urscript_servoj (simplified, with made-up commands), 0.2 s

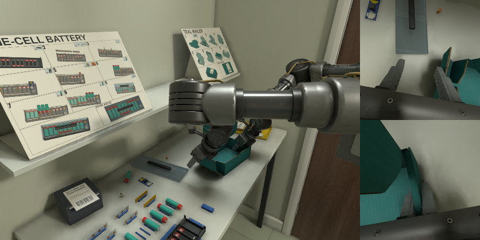R joints 83 2 -122 85 -51 -35 -12, 588 -33 21, 52 4 -85, 7 -100 0, 9. L joints 88 43 -114 115 -54 -42 -17, 554 287 95, 55 2 -84, 16 -98 8, 56. Torso joints 774. Base. Camera -9 839 613, 70 -59 -39, -64 -77 0
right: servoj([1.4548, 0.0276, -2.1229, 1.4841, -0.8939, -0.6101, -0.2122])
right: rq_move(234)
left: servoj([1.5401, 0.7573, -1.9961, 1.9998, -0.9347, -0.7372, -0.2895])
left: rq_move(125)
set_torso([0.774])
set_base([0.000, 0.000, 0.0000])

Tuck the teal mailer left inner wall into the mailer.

right: servoj([1.4200, 0.0215, -2.1616, 1.4666, -0.8245, -0.6927, -0.2366])
right: rq_move(245)
left: servoj([1.5233, 0.6844, -1.9755, 1.9878, -0.9626, -0.7474, -0.0281])
set_torso([0.772])
set_base([0.000, 0.000, -0.0001])
